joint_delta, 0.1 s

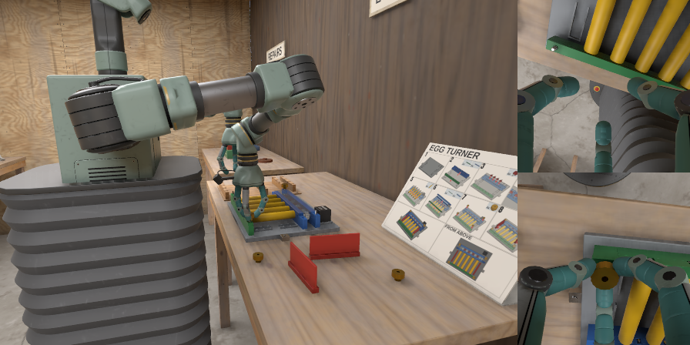R joints 101 -3 -113 111 -109 76 -157, 342 75 71, 0 0 -100, 40 92 0, 20, tips 0 -17 146, 16 10 146, -16 10 146. L joints 89 68 -81 135 -125 118 -12, 340 303 163, 0 0 -100, 78 -63 0, 54, tips 0 35 147, 31 -18 147, -31 -18 147. Torso joints 409. Base. Camera 170 -808 387, 22 95 -21, 97 -23 -2

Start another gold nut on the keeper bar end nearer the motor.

R490505508500489515614485t500515493i482488489m518489490 Lt500500500i499500499m500500500 B500500500
